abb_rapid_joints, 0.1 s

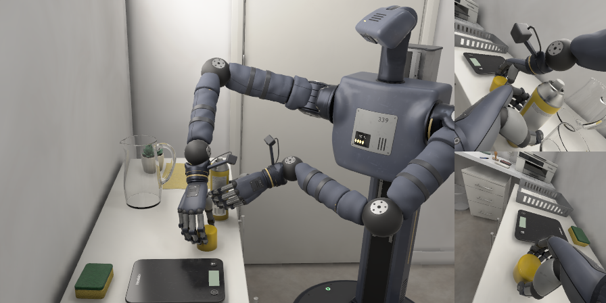R joints -65 131 36 98 120 -16 3, 566 -226 770, -11 23 -97, 91 42 0, 55, tips 15 10 124, 21 79 125, 4 81 125, -12 82 122, -27 83 109. L joints 55 -10 -92 94 -10 -70 149, 426 -312 823, 21 -88 -42, -97 -24 0, 58, tips 15 -10 124, 21 -85 126, 4 -81 125, -12 -81 122, -27 -83 109. Torso joints 550. Camera 1344 548 1403, -70 -63 -34, -68 74 1
T_ROB_R: MoveAbsJ [-65.3,131.1,36.4,97.8,120.4,-16.3,2.7], vmax, fine, tool0;
T_ROB_R: g_MoveTo 54.9;
T_ROB_R: Set_thumb [15.1,10.4,124.4];
T_ROB_R: Set_index [20.9,79.4,125.3];
T_ROB_R: Set_middle [4.2,81.1,125.4];
T_ROB_R: Set_ring [-12.3,81.6,121.6];
T_ROB_R: Set_little [-27.2,82.6,109.4];
T_ROB_L: MoveAbsJ [55.2,-10.4,-91.6,94.0,-10.0,-70.3,149.2], vmax, fine, tool0;
T_ROB_L: g_MoveTo 58.3;
T_ROB_L: Set_thumb [15.3,-10.1,124.5];
T_ROB_L: Set_index [20.8,-85.4,125.7];
T_ROB_L: Set_middle [4.0,-81.4,125.3];
T_ROB_L: Set_ring [-12.3,-81.5,121.6];
T_ROB_L: Set_little [-27.2,-82.7,109.4];
Set_torso [549.9];

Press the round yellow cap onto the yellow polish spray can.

T_ROB_R: MoveAbsJ [-65.3,131.1,36.5,97.8,120.4,-16.3,2.7], vmax, fine, tool0;
T_ROB_R: g_MoveTo 48.1;
T_ROB_R: Set_thumb [15.1,11.8,124.4];
T_ROB_R: Set_index [20.9,77.5,125.3];
T_ROB_R: Set_middle [4.2,76.1,125.4];
T_ROB_R: Set_ring [-12.3,76.6,121.6];
T_ROB_R: Set_little [-27.1,78.5,109.4];
T_ROB_L: MoveAbsJ [55.2,-10.4,-91.7,93.9,-10.1,-70.2,149.2], vmax, fine, tool0;
T_ROB_L: g_MoveTo 51.1;
T_ROB_L: Set_thumb [15.3,-14.1,124.5];
T_ROB_L: Set_index [20.8,-81.4,125.7];
T_ROB_L: Set_middle [4.0,-77.8,125.3];
T_ROB_L: Set_ring [-12.3,-76.5,121.6];
T_ROB_L: Set_little [-27.2,-78.5,109.4];
